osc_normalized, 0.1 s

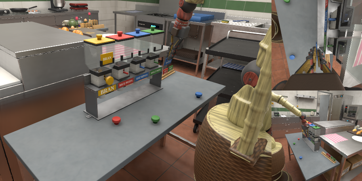R 518 -113 246, 25 0 -97, 96 9 25, 3. Base. Camera -149 815 566, 64 -64 -43, -70 -72 3

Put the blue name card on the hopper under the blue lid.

[0.001, 0.117, 0.079, 0.006, -0.030, -0.008, 1.00, 0.000, 0.000, 0.000]
